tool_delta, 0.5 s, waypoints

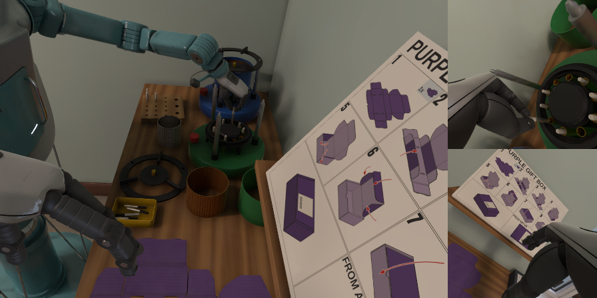R -113 265 161, 29 96 -3, 95 -29 -11, 96, tips 15 -12 123, 21 106 124, 4 106 125. L 87 543 882, 6 96 29, -97 -1 23, 0, tips 15 -37 124, 16 -55 125, 7 -44 65. Base. Camera 710, 6 63 77, 100 -10 0

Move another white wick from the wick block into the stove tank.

R500500500 L513502543500500500500t501495498i501505498m500500500 B500500500
